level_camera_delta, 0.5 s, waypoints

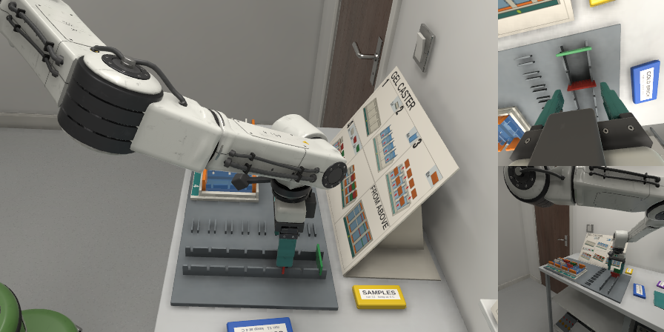R 94 635 671, -1 100 1, -1 0 -100, 72. Base. Camera 707, 3 57 82, 100 -5 0

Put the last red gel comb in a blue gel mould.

R502533498500499500501 B500500500
